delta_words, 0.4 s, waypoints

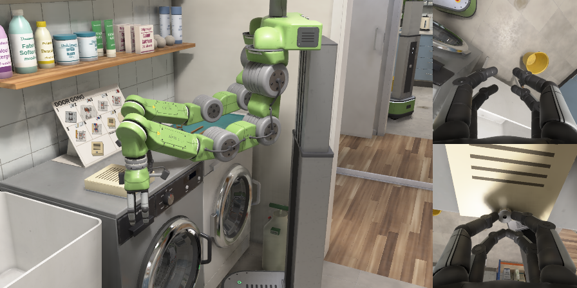R -267 661 1505, 7 100 -2, 27 0 96, 17, tips 18 -16 146, 18 17 145, -18 6 146, -18 -3 146. L -217 624 1126, 2 100 -9, 14 -9 -99, 25, tips 18 20 146, 18 -20 147, -18 -20 146, -18 20 146. Base. Camera 1573, 0 34 94, 100 0 0

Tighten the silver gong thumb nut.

R left 10 near 11 cw 50 close 16t500533480i500455469m500457464r500544461 L right 0 close 1i500500500m500500500r500500500 B500500500
